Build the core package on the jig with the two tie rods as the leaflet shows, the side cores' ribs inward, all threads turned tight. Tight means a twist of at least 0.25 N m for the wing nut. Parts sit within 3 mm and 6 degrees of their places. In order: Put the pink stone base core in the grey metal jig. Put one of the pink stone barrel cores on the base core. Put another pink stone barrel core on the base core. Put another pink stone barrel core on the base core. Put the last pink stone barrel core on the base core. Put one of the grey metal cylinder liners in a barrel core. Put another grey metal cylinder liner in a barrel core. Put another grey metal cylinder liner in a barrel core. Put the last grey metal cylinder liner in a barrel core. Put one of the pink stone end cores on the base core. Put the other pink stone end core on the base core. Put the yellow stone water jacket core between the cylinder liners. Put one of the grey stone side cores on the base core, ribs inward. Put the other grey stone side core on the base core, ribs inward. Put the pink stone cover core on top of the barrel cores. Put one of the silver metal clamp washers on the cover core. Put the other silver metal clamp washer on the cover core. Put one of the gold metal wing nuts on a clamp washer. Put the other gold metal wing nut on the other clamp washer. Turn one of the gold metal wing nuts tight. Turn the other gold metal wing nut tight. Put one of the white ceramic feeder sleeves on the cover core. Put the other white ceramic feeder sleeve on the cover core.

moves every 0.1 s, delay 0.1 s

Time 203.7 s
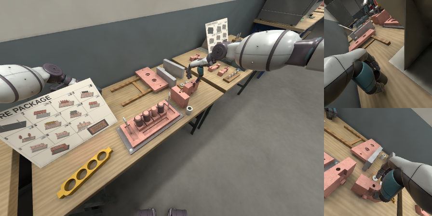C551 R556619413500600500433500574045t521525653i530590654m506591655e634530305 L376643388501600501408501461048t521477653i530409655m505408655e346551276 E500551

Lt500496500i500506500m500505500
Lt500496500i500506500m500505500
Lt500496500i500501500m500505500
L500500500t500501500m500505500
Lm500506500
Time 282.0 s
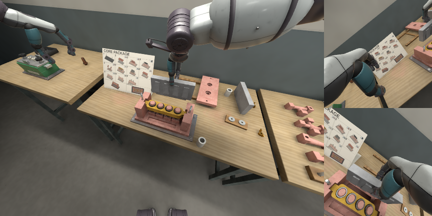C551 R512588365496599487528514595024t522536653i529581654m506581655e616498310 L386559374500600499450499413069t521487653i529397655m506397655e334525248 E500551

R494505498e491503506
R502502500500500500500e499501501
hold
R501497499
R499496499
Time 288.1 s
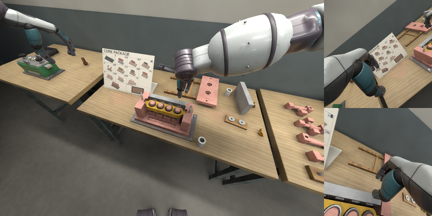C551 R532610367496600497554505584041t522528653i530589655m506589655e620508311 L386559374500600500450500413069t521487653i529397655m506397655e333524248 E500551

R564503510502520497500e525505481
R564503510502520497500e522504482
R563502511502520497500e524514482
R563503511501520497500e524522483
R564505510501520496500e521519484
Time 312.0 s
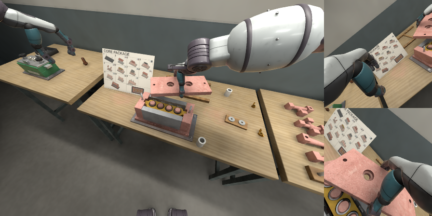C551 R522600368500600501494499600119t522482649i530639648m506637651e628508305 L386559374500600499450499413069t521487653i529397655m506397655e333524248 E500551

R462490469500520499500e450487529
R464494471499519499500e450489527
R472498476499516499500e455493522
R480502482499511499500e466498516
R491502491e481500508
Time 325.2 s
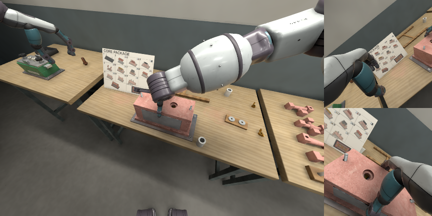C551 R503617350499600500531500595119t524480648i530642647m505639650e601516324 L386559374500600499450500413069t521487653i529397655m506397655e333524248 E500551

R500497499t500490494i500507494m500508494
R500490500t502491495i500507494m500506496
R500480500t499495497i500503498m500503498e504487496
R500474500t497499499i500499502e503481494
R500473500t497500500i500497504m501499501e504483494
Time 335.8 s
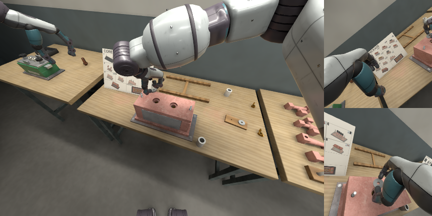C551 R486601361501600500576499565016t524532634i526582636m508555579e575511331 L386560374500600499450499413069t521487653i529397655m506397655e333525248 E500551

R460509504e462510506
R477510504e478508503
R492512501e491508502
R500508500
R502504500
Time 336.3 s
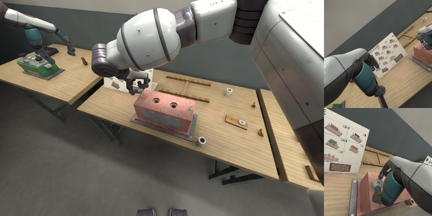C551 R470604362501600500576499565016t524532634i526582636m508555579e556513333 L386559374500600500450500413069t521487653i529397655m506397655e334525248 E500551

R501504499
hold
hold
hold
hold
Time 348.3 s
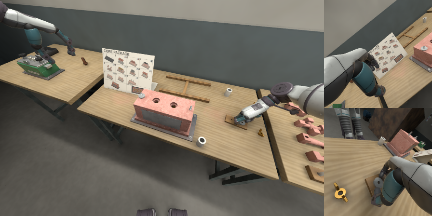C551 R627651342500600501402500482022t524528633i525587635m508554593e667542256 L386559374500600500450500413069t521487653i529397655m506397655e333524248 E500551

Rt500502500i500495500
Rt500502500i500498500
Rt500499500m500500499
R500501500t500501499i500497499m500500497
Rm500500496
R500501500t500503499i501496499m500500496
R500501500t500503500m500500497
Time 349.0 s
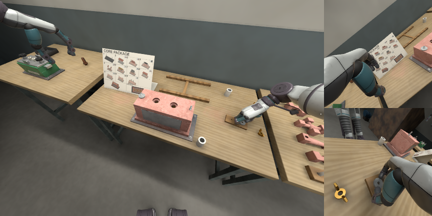C551 R627651342500600501402500482018t524530633i526583635m508554590e667542256 L386559374500600500450500413069t521487653i529397655m506397655e334524248 E500551

Rm500500497
hold
hold
hold
hold
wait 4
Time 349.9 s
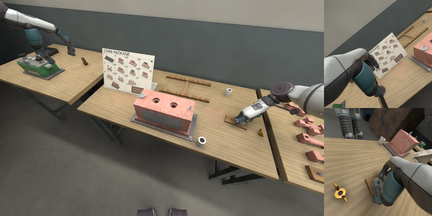C551 R627651342500600501402500482017t524531633i526583635m508554586e667542256 L386559374500600500450500413069t521487653i529397655m506397655e334524248 E500551

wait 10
R500493500
R497482500
R483471500t500504499i500496499
R466466499i500496499m500500499
R451465499t500504499i500496499m500500498e500490501
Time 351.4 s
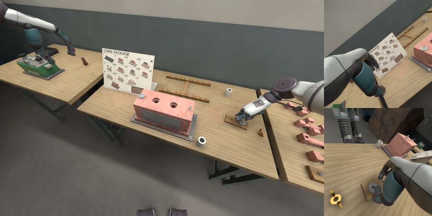C551 R622642342500600501402500482012t524534633i526579634m508554586e668540253 L386559374500600500450500413069t521487653i529397655m506397655e333524248 E500551

R455472500t500501501i500499502m500500507
R476487500t500503501i500497502
Rt499503501i500497501
R502502500t500504500i501495500
Rt500504500i501495500
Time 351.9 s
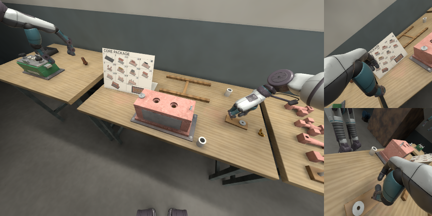C551 R609633341500600501402500482005t524538633i527574636m508554593e668537253 L386559374500600499450500413069t521487653i529397655m506397655e334524248 E500551

R500500500t500504500i501495500
Rt500504500i500495500
Rt500504500i500495500
R500500500t500501500i499505500
R501496500t500496500i499510500
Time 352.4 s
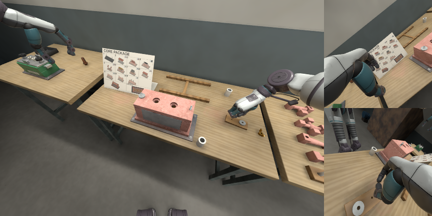C551 R609633341500600501402500482000t524544633i528567636m508554593e668537253 L386559374500600500450500413069t521487653i529397655m506397655e334524248 E500551

R500491500t500491500i499513500
R500484500t500489500i499512500
R500480500t500489500i499511500
R500479500t500490499i498511499
R500481500t500491500i499508499
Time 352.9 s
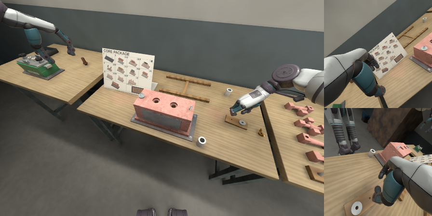C551 R609626341500600501402500482018t524531633i526585636m508554593e668536252 L386559374500600500450500413069t521487653i529397655m506397655e334524248 E500551

R500486500
R500492500
R500497500
hold
hold
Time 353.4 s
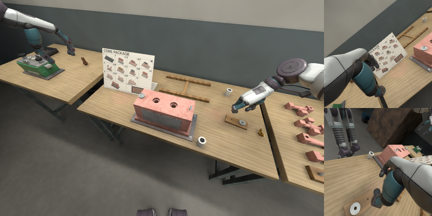C551 R609621341500600501402500481028t524524633i525592635m508554593e669536250 L386559374500600500450500413069t521487653i529397655m506397655e333524248 E500551

R508506500500503500500
R519515500500507500500
R534527499500512500500e504504487
R543535499500515500500
R542534499500514500500
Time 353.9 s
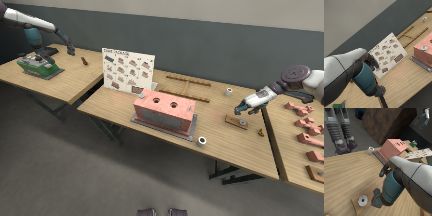C551 R619629341500600500400500494028t524524633i525592635m508554593e670537247 L386559374500600500450500413069t521487653i529397655m506397655e334524248 E500551

R534530499500511500500
R519522500500506499500
R506514500
R499506500
R500502500501500500500
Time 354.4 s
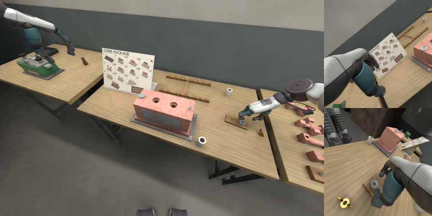C551 R630641341500600499400500507028t524524633i525592635m508554593e670540244 L386558374500600500450500413069t521487653i529397655m506397655e333524248 E500551

R500500500
hold
hold
R498503500
R496506500
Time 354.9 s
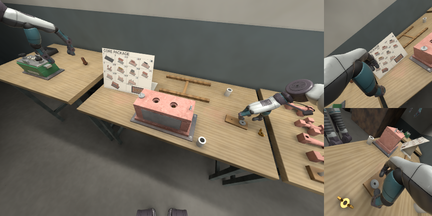C551 R630641341500600500400500507028t524524633i525592635m508554593e670540244 L386558374500600500450500413069t521487653i529397655m506397655e333524248 E500551

R494511500
R494515501
R496517500
R498515500
R500512500
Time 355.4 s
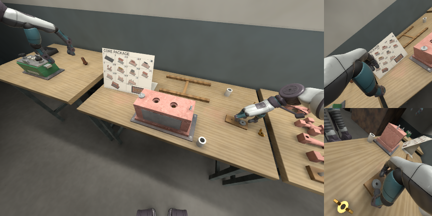C551 R628648341500600500400500507028t524524633i525592635m508554593e670541247 L386558374500600500450500413069t521487653i529397655m506397655e333524248 E500551

R500508500e499498504
hold
hold
hold
hold
Rt500503500i500497501
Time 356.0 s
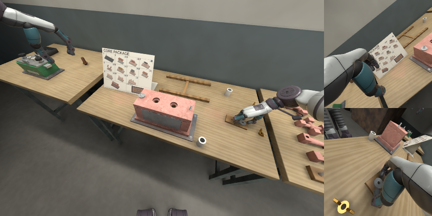C551 R628650341500600500400500507028t524524633i525592635m508554593e669541248 L386558374500600500450500413069t521487653i529397655m506397655e334524248 E500551

Rt500504500i500496501
Rt500504500i500495500
Rt500504500i501495500
Rt500504500i501495500
Ri501495500
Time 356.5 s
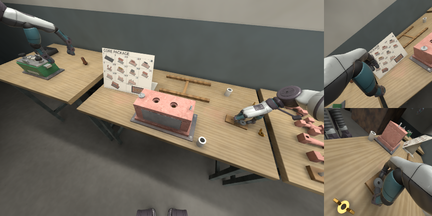C551 R628650341500600500400500507020t524529633i525585635m508554593e669541248 L386558374500600500450500413069t521487653i529397655m506397655e333524248 E500551

Rt500503500i500495500
Rt500498500i500499500
Rt500501499i500497499m500500498
R500501500t500505498i501494497m500499496
Rt500508497i501493496
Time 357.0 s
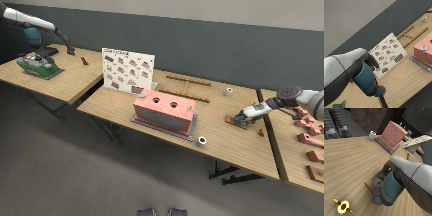C551 R628650341500600500400500507017t524530633i526582635m508554592e669541248 L386558374500600500450500413069t521487653i529397655m506397655e334524248 E500551

R500502500i501493497m500500496
Rt500508498i501491497m500500496
R500501500m500500496
Rm500500496
Rm500500496
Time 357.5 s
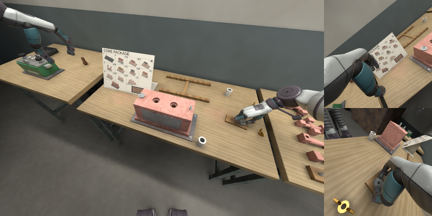C551 R628650341500600500400500507015t524532633i526582636m508554585e669541248 L386558374500600500450500413069t521487653i529397655m506397655e334524248 E500551

hold
Ri502490496m500500496
hold
R500497500
R500488500m500502499
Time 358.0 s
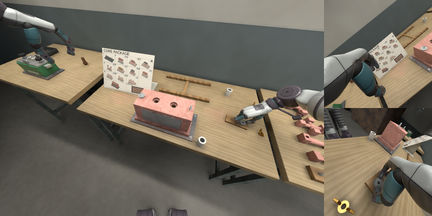C551 R628650341500600500400500507015t525532633i526582636m509554580e669541248 L386558374500600500450500413069t521487653i529397655m506397655e334524248 E500551

R491477500
R474467500
R458463500e501490497
R447464500e499490503
R442467500e498490508
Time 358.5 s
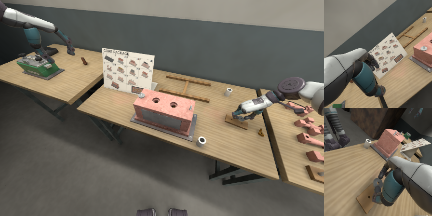C551 R615636341500600500400500507016t525532634i526581635m508556579e670539245 L386558374500600500450500413069t521487653i529397655m506397655e333524248 E500551

R441469499
R441468499
R441467500
R441467499e493487522
R440468499e491484525
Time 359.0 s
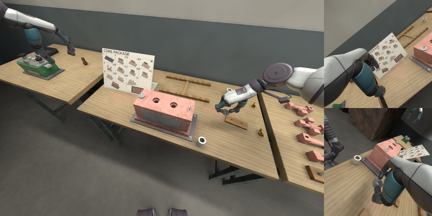C551 R584619341501600500400501507016t524532634i526581635m508556579e668534251 L386559374500600499450500413069t521487653i529397655m506397655e333524248 E500551

R441467500e488483529
R441467500e486483531
R441471499e483480533
R439475499
R446485500
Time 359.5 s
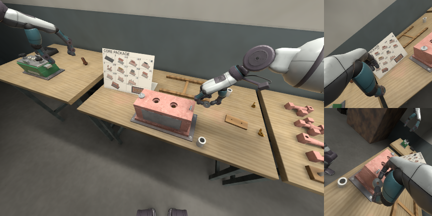C551 R553603340501600500400501507016t524532634i526581635m508556579e661524267 L386559374500600499450499413069t521487653i529397655m506397655e333524248 E500551

R459500500
R476511499
R491513500e494499509
R500509500e499501502
R502505500
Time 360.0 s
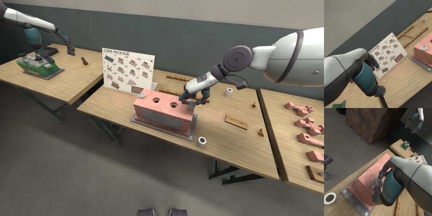C551 R537604339500600500400500507016t524532634i526581635m508556579e653520280 L386559374500600499450500413069t521487653i529397655m506397655e334524248 E500551

R501503500
hold
hold
hold
hold
hold
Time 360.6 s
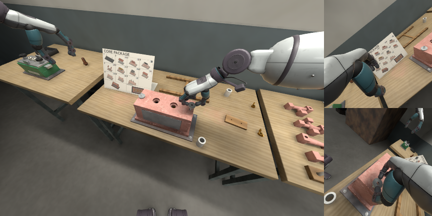C551 R537606340500600500400500507016t524532634i526581635m508556579e654522280 L386560374500600499450500413069t521487653i529397655m506397655e334524248 E500551

R499499500498500497500
R498497501496500495500
R498497502496500494500
R498498501497500495500
hold
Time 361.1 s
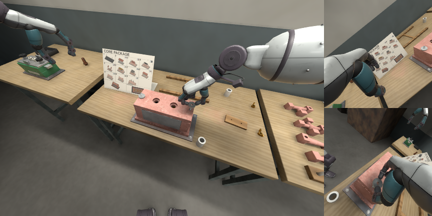C551 R537605340506600495400507507016t524532634i526581635m508556579e651520284 L386560374500600500450500413069t521487653i529397655m506397655e334524248 E500551

R500499500
R501499500
hold
hold
hold
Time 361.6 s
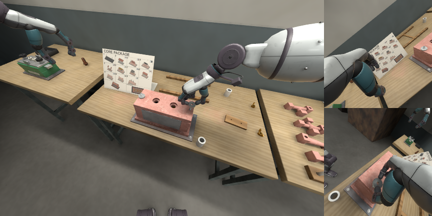C551 R537605340507600495401508507016t524532634i526581635m508556579e650519285 L386559374500600500450500413069t521487653i529397655m506397655e333524248 E500551

hold
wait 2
R500502500
R500505500500500501500
R500506500
R500506500
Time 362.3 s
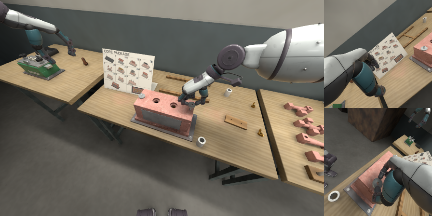C551 R537606340507600495401507507016t524532634i526581635m508556579e650519285 L386559374500600500450500413069t521487653i529397655m506397655e334524248 E500551

R499505500
R499505500
R500505500e499498501 Le500500499
R500506500
R500506500
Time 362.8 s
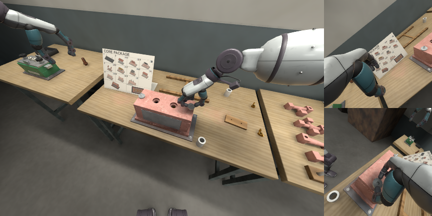C551 R537608340507600495400507507016t524532634i526581635m508556579e650520286 L386559374500600500450500413069t521487653i529397655m506397655e333524248 E500551

R500506500
R500506500
R500506500
R500505500
R500506500
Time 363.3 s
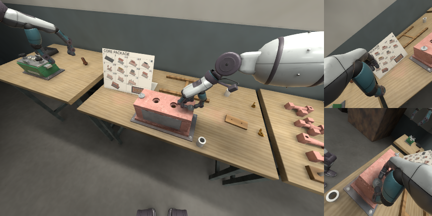C551 R537611340507600495400507507016t524532634i526581635m508556579e649521286 L386559374500600500450500413069t521487653i529397655m506397655e334523248 E500551

R500505500
hold
hold
Ri501493497
R500499500t500503499i500497499
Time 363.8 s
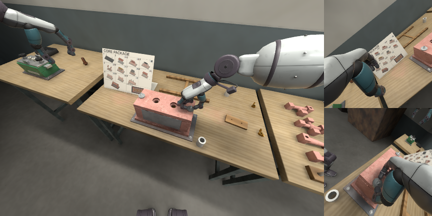C551 R537613340507600495400507507016t524532634i526581635m508556579e649522287 L386559374500600500450500413069t521487653i529397655m506397655e334523248 E500551

Rt500499500i500501500
R500499500
hold
Rt500498500i500503500m500500501
R500498500t500495500i499506500m500499506
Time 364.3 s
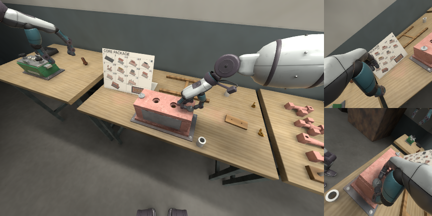C551 R537613340507600495400507507017t524531634i526582635m508556579e649521286 L386559374500600500450500413069t521487653i529397655m506397655e334523248 E500551

R500495500t500493500i499508500m500500507
R500488500t500496500m500500507
R501481500t500504499i500498499m500499509e502491495
R508474501500501500500t500504499i500497499e506489489
R518472504500502500500t500505499i500494499m500499502e510493483 Le500502501
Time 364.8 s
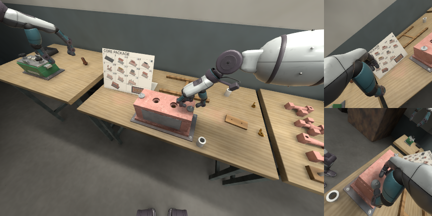C551 R537608340506600495400507507026t524526634i525589635m508555589e650519285 L386559374500600500450500413069t521487653i529397655m506397655e333523248 E500551

R536482510500503500500t500501500i500499500m500500501e517503475
R552500513500504501500i500499500e521514469
R560510516500504501500t500504499i500496499m500500498e521516468
R560518516500504501500t500501500i500500501m500500501e516516473
R558518517501504500500i500501501m500500501e515514474
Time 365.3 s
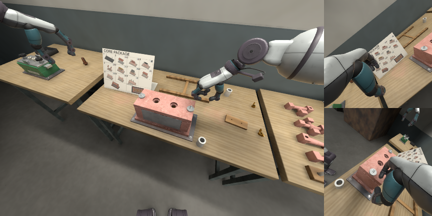C551 R557603345505600495401506513018t524531633i525584634m508554592e659523272 L386559374500600499450500413069t521487653i529397655m506397655e333524248 E500551

R558520515501504500500e512514477
R558518516501505500500e509513480
R559519516501505500500e508509483
R559519515501504500500
R558519515501504500500
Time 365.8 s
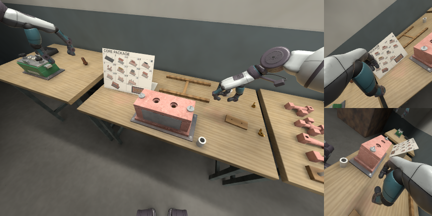C551 R588612354503600496402503521018t524531633i525585635m508554593e665529260 L386559374500600500450500413069t521487653i529397655m506397655e334524248 E500551

R558519516501505499500
R558519516501505499500e501506499
R558518516501504500500e500505500
R558518516501504500500e499506503
R558519515501504500500e497505509
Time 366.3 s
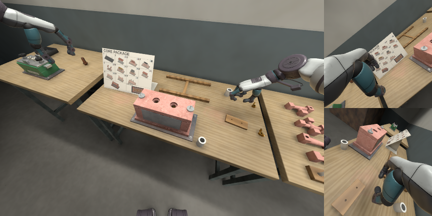C551 R619622362501600498404502528018t524531633i525585635m508554593e667534256 L386558374500600500450500413069t521487653i529397655m506397655e333524248 E500551

R558519516501505499500
R558518517501505499500
R558520515501504499500
R557518516501504500500e490512522
R555518516501504500500e487514527
